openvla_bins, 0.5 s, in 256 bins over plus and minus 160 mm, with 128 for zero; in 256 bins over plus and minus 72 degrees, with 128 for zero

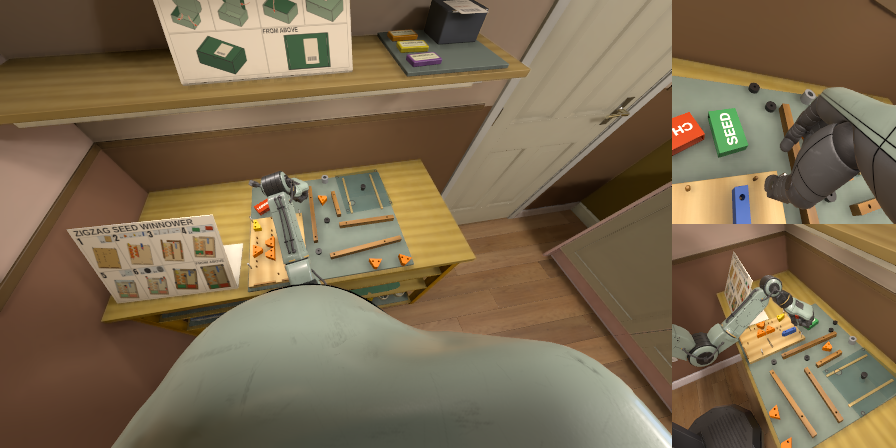R -177 -85 921, -14 55 82, 40 -73 55, 21, tips 20 28 148, 20 85 150, 8 52 88, -13 48 78. Base. Head -20 57. Camera 830, 0 -55 -84

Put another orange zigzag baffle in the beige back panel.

202 83 158 125 166 167 56 128 128 128 128 127 128 128 128 127 129 128 128 128 128 128 128 128
